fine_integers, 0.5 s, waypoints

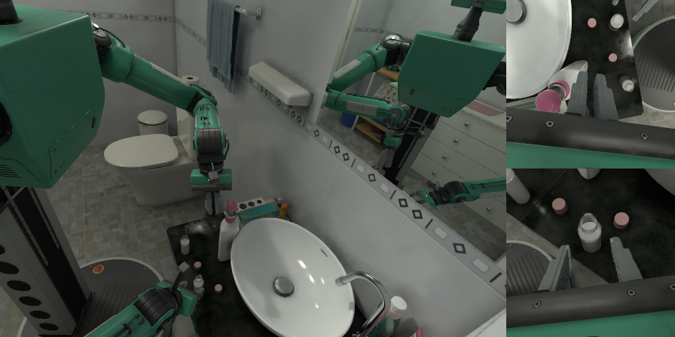R 416 -134 72, 32 64 -70, 92 -38 7, 48. L 461 3 270, 12 -25 -96, -99 -2 -12, 9. Base. Camera 487 -559 852, 10 80 -60, 99 -3 13
41606,-13401,7240,-21370,-14748,-9575,4773,46072,348,27028,21362,-21329,3986,915,0,0,0

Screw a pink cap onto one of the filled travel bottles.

43010,-14464,9890,-17059,-23621,-7585,4473,39516,-4269,18884,23811,-15083,9553,4624,0,-1,-4
